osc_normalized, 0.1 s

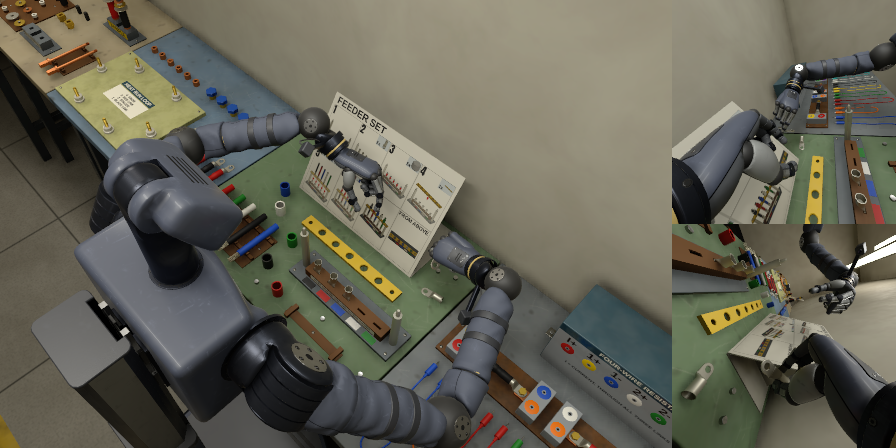R 605 -131 916, 47 42 -78, -29 90 31, 5, tips 15 32 124, 16 58 125, 7 45 63, -10 43 56, -22 42 51. L 516 37 1023, -22 -43 -88, -50 82 -28, 18, tips 15 -24 125, 15 -70 125, 7 -44 74, -10 -40 66, -22 -39 60. Base. Camera -94 -491 2027, 42 43 -80, 72 -70 0

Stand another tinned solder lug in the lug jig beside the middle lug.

[-0.128, 0.042, 0.056, 0.114, -0.032, 0.116, 1.00, 0.000, 0.000, 0.000, 0.000, 0.000, 0.000, 0.000, 0.000, 0.000, 0.000, 0.000, 0.000, 0.000, 0.000, 0.000, 0.021, -0.062, 0.018, -0.124, 0.020, -0.128, 0.64, 0.000, 0.000, 0.000, 0.000, 0.000, 0.000, 0.000, 0.000, 0.000, 0.000, 0.000, 0.000, 0.000, 0.000, 0.000, 0.000, 0.000, 0.000]
